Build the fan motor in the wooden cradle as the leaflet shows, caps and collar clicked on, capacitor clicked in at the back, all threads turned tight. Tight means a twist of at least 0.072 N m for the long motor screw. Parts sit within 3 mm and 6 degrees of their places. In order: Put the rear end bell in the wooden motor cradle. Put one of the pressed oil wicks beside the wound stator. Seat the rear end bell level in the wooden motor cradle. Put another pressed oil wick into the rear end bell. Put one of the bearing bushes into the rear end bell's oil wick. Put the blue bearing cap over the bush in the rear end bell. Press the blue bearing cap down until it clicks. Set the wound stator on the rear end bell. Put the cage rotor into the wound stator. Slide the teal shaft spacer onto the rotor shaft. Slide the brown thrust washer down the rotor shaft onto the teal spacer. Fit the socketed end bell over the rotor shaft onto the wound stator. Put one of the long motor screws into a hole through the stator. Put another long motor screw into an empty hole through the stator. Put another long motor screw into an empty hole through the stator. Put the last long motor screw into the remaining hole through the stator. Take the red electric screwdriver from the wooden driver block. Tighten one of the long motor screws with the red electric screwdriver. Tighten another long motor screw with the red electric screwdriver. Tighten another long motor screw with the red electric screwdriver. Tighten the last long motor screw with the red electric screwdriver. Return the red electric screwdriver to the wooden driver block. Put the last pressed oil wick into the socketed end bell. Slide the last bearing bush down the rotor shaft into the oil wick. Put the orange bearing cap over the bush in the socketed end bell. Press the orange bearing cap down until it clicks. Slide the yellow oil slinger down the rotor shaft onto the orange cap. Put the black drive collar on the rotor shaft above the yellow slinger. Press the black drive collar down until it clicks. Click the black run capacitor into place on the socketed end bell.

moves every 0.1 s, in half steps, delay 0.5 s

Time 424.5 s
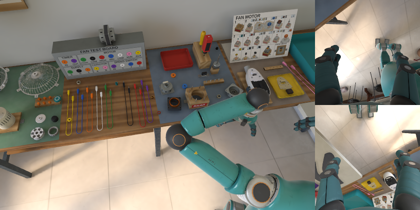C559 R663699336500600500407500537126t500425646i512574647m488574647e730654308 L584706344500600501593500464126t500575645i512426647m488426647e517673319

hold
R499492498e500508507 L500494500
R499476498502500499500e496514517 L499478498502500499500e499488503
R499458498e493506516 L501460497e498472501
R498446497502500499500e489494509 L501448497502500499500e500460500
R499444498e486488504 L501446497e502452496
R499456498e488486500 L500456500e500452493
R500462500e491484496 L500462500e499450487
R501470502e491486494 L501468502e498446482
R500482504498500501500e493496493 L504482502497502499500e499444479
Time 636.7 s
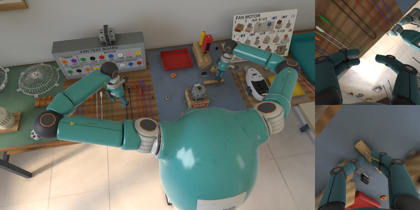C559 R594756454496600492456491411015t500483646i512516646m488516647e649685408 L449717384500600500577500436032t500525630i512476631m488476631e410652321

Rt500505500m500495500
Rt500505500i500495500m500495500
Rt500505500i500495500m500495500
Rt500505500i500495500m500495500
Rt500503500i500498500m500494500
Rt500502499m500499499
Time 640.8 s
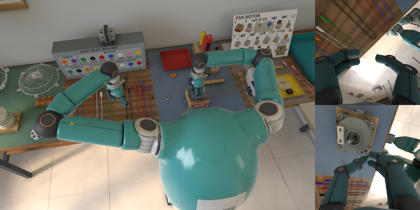C559 R548735409504600491540491409001t500491645i512510647m488507646e619680421 L449717384500600500577500436032t500525630i512476631m488476631e410652321

R501500502
R501502502
R499506503499500498500
R499508503
R498508501
R499508498
R499514498499500498500
R500518500
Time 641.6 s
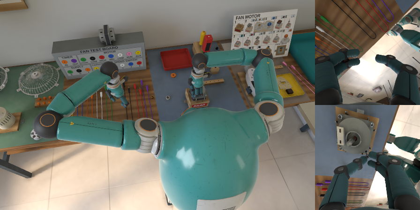C559 R548735409504600492540491409001t500491645i512510647m488507646e620680421 L449717384500600500577500436032t500525630i512476631m488476631e410652321

R498514501
R500508500
R500504500
hold
hold
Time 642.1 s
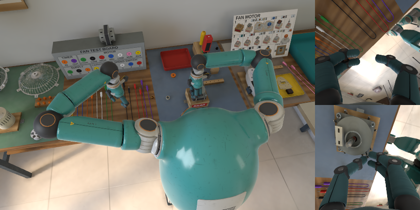C559 R548738409505599491540489409001t500491645i512510647m488507646e619682421 L449717384500600500577500436032t500525630i512476631m488476631e410652321

hold
Rt500501500i500498499
Rt500501500i500499500
Rt500498500i500502500m500502500
Rt500497500i500503500m500503500
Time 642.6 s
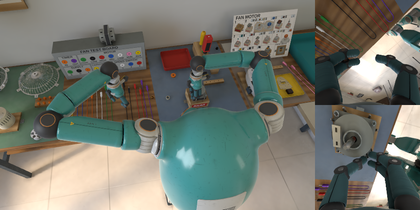C559 R548740410505599491540489409001t500491645i512510647m488507646e619683421 L449717384500600500577500436032t500525630i512476631m488476631e410652321

Rt500496500i500504500m500505500
Rt500496500m500505500
Ri500502500
Rm500503501
Rt500499500
hold
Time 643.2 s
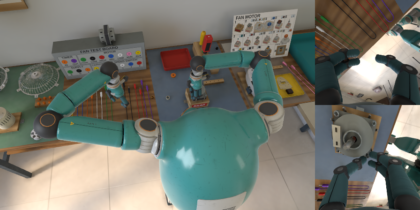C559 R548740410505599491540489409004t500489646i512512647m488509646e619683421 L449717384500600500577500436032t500525630i512476631m488476631e410652321

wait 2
R500488500
R500472500e501476502
R500448500
R500432500
R500440500
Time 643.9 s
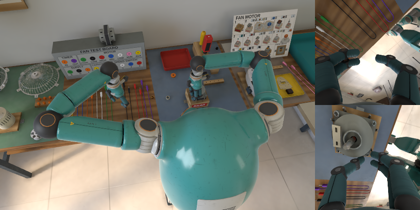C559 R548740410505599491540489409013t500485646i512515647m488514647e619683421 L449717384500600500577500436032t500525630i512476631m488476631e410652321

R500462500
R500482500
hold
hold
hold
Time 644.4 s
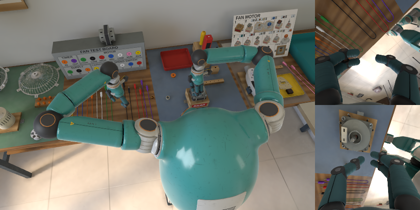C559 R548730410505599491540489409013t500485646i512515647m488514647e619676421 L449717384500600500577500436032t500525630i512476631m488476631e410652321

B500501505
R500500500 B500501518
B501501536
B501502551
B501503560
B501503561
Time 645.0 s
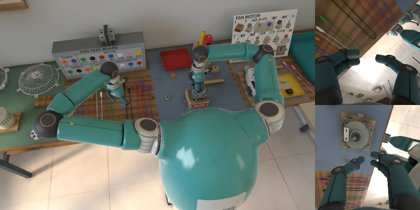C559 R548725410505599490540489409013t500485646i512515647m488514647e618674421 L449717384500600500577500436032t500525630i512476631m488476631e410652321

B500502553
B500501538
B500501520
hold
hold
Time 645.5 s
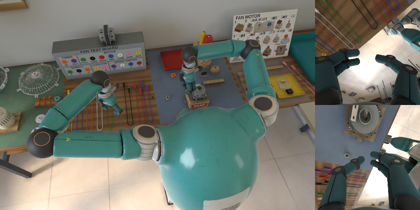C559 R534725409506599491552489415013t500485646i512515647m488514647e602674430 L440717370500600500585500447032t500525630i512476631m488476631e410652301

hold
hold
hold
hold
R507488512500502500500t500499500m500501500
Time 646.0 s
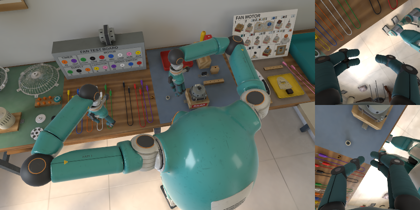C559 R522725406508599492562489422013t500485646i512515647m488514647e588674436 L433717356500600500591500458032t500525630i512476631m488476631e412652285

R518476529500508500500t500496500i500503500m500504500
R536470555501530502500
R551472579503554501500
R561474591503566501500t500497500i500503500m500503500
R562474593503570501500t500497500i500504500m500503500
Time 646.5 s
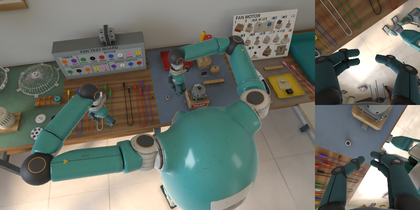C559 R523724407507599492562489422013t500485646i512515647m488514647e588674436 L433717356500600500591500458032t500525630i512476631m488476631e412652285

R563474595503570501500t500496500i500505500m500504500
R561474594504568500500e567476482
R561474594504568500500t500496500i500504500m500505500e557476481
R561474594504570500500m500503500e548480482
R560474592504568500500t500495500i500504500m500505500
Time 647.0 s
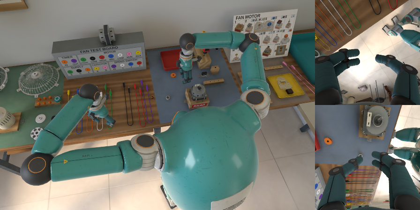C559 R535717425503600492526491404021t500480646i512518647m488519647e604670435 L434717356500600500591500458032t500525630i512476631m488476631e412652285

R560474592503568498500t500497500m500503500
R560472592503568498500t500495500i500505500m500505500
R562474596505570497500t500497500m500503500
R557476596504568495500t500495500i500505500m500505500
R554480598502568496500t500497500m500503500
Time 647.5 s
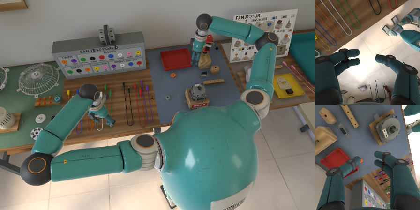C559 R552710450498600494462494408032t500475646i512524647m488524647e621664431 L433717356500600500591500458032t500525630i512476631m488476631e412652285

R542488601502566496500t500495500i500505500m500505500
R533494602502562496500t500497500i500503500m500503500
R516502579503540498500t500497500i500503500m500504500e442494517
R503506554503516498500e451494512
R498504527
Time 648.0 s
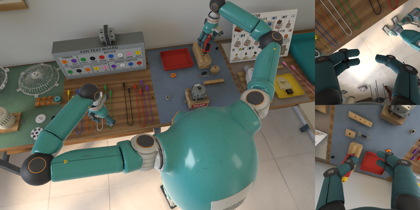C559 R568703475498600498415498448044t500469646i512530647m488530647e624662429 L434717356500600500591500458032t500525630i512476631m488476631e412653285

R498504508502500499500
hold
hold
R500514500
R502528499
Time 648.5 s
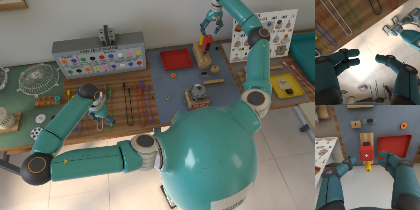C559 R574703496500600499401500484052t500465646i512534647m488534647e611661433 L433717356500600500591500458032t500525630i512476631m488476631e412652285

R502546499
R503554501
R500562500
R500560500
R500560500
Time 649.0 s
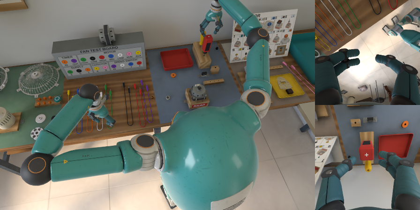C559 R574704496500600500401500484053t500465646i512534647m488535647e611661433 L433717356500600500591500458032t500525630i512476631m488476631e412653285

R500558500
R497548499
R500534500
R500516500
hold
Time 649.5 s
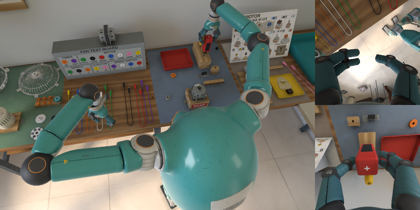C559 R575720496500600500401500483053t500465646i512534647m488535647e614668433 L433717356500600500591500458032t500525630i512476631m488476631e412653285

hold
R500500500t500505500i500495500m500495500
Ri500494500
Rt500506500m500494500
Rt500506500i500494500m500494500
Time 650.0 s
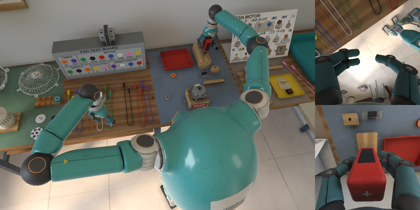C559 R575729496500600500401500483053t500465646i512534647m488535647e615673433 L433717356500600500591500458032t500525630i512476631m488476631e412653285

Rt500506500i500494500m500494500
Rt500506499i500498499m500494499
Rt500507498i500494498
Rt500522492i500483494m500484495
Rt500533484i500473490m500474490
Rt500537482i500470489m500471489
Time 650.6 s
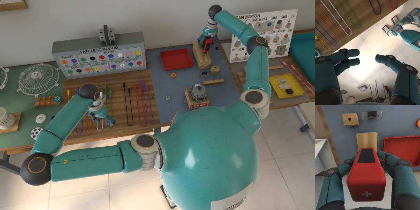C559 R575729496500600500401500483041t500471646i512529647m488529647e615673433 L433717356500600500591500458032t500525630i512476631m488476631e412653285

Ri500470489m500471489
Rt500535483
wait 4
R500496500
hold
hold
hold
R500484500
R500466500e499478498
R502440499e496466498
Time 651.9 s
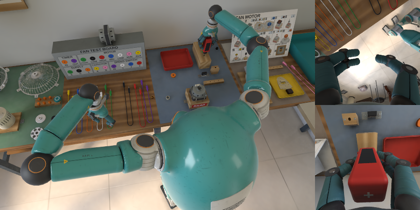C559 R575729496500600500401500483035t500474645i512526646m488526646e615673433 L433717356500600500591500458032t500525630i512476631m488476631e412653285

R501422494
R502416480
R501430457
R500448427
R497466403
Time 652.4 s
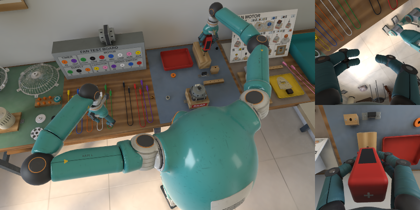C559 R575724496500600500401500483035t500474645i512526646m488526646e615671433 L433717356500600500591500458032t500525630i512476631m488476631e412653285

R490480393e564482470
R484488390498502501500e553482472
R478492389
R476496390
R476496390
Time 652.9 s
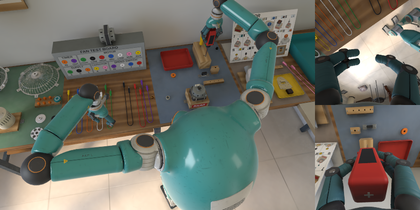C559 R574707485500600501401500483035t500474645i512526646m488526646e621663430 L433717356500600500591500458032t500525630i512476631m488476631e412652285

R476496390
R476496393
R476496397
R482498422
R488498446e499490498
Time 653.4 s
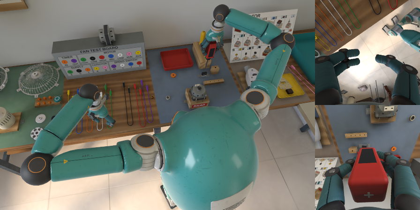C559 R569704456500600501401500484035t500474645i512526646m488526646e634659423 L433717356500600500591500458032t500525630i512476631m488476631e412652285

R493498474e497492499
Re496496500
hold
hold
hold
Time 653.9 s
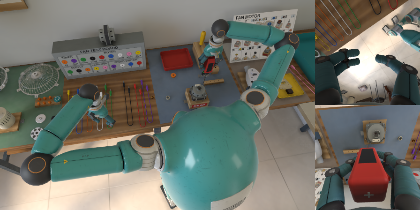C559 R564704431500600501401500484035t500474645i512526646m488526646e637657421 L433717356500600500591500458032t500525630i512476631m488476631e412652285

hold
hold
R498500501
hold
hold
hold
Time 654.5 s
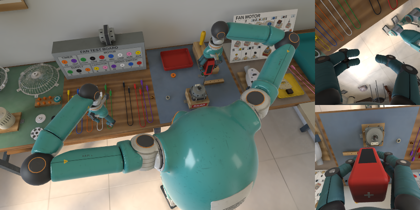C559 R563704429500600500401500484035t500474645i512526646m488526646e637656421 L433717356500600500591500458032t500525630i512476631m488476631e412652285

R500502500
R501506502
R501510502
R500512500
R500512500
R500512500
R500512500
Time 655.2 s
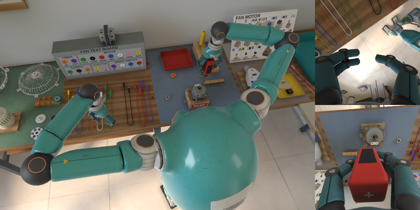C559 R563705429500600500401500484035t500474645i512526646m488526646e637657421 L433717356500600500591500458032t500525630i512476631m488476631e412652285

R500514500
hold
Rm500470488
hold
hold
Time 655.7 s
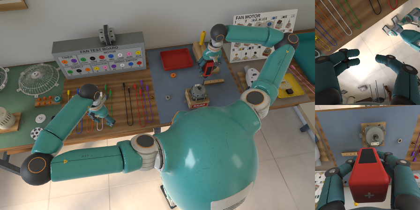C559 R563707429500600501401500484035t500474645i512527646m488527646e637658421 L433717356500600500591500458032t500525630i512476631m488476631e412652285

R502512499497502499500
R502510499
hold
hold
R502512499
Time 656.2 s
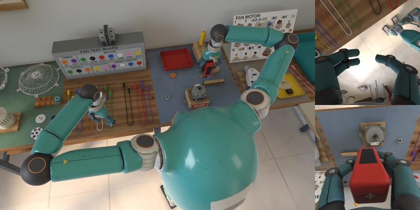C559 R563708429499600501401500484035t500475645i512527646m488527646e637658421 L433717356500600500591500458032t500525630i512476631m488476631e412653285

hold
hold
hold
hold
hold
